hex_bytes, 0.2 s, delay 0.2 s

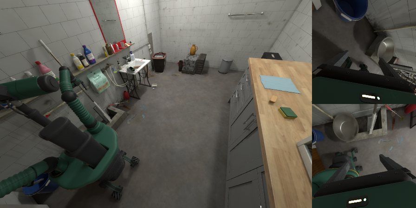R -864 645 875, 0 100 0, 42 0 91, 110. L -1176 1058 226, -17 85 49, -1 -50 87, 110. Base. Camera 1648, -7 71 70, 100 9 0

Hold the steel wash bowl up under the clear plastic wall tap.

800800800800800800000800800800800800800000916848670
